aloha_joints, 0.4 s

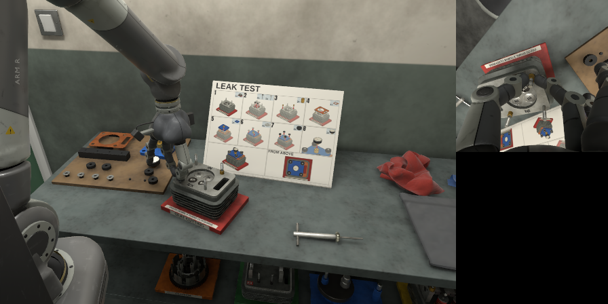R joints 26 13 -8 121 -18 57 -75, 405 -249 127, -6 -3 -100, 88 46 -7, 7, tips 0 -17 176, 30 108 169, 0 13 178, -30 107 169. Torso joints 710. Base. Camera -328 -270 622, 85 -14 -52, -16 -99 0
[0.462, 0.220, -0.135, 2.110, -0.308, 0.992, -1.313, 0.05, 0.000, -0.017, 0.176, 0.030, 0.108, 0.169, 0.000, 0.013, 0.178, -0.030, 0.107, 0.169, 0.710, 0.000, 0.000, 0.000]

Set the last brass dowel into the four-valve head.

[0.585, 0.168, -0.119, 2.183, -0.051, 0.882, -1.545, 0.00, 0.000, -0.011, 0.174, 0.030, 0.100, 0.173, 0.000, 0.008, 0.176, -0.030, 0.101, 0.173, 0.710, 0.000, 0.000, 0.000]
